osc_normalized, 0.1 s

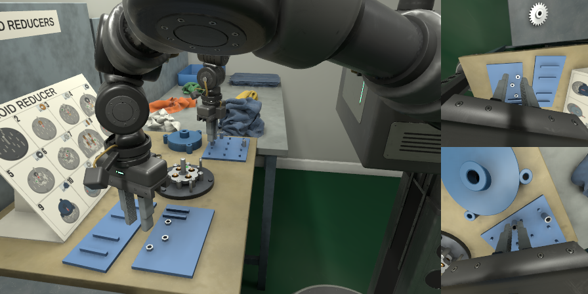R 511 -219 889, 0 0 -100, -34 -94 0, 13. L 520 330 968, 0 0 -100, 96 -29 0, 26. Base. Camera 300 713 1306, 17 -89 -43, -98 -19 0

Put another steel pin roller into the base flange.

[0.000, 0.001, 0.033, 0.000, 0.000, 0.000, 0.79, 0.000, 0.000, 0.000, 0.000, 0.000, 0.000, 0.52, 0.000, 0.000, 0.000]
